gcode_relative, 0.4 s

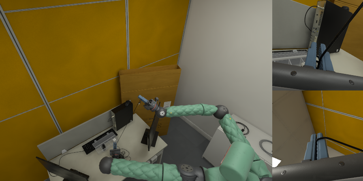R 486 614 935, 14 82 55, 49 42 -76, 2. L 523 881 177, 95 27 13, 27 -96 0, 8. Camera -384 524 1702, 77 11 -63, 14 -99 1

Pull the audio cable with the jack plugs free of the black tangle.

T1 G91 G1 X0.2 Y-0.7 Z1.6 A0.0 B0.0 C0.0 S0.0
T2 G91 G1 X0.2 Y-0.8 Z1.2 A0.0 B0.0 C0.0 S8.5
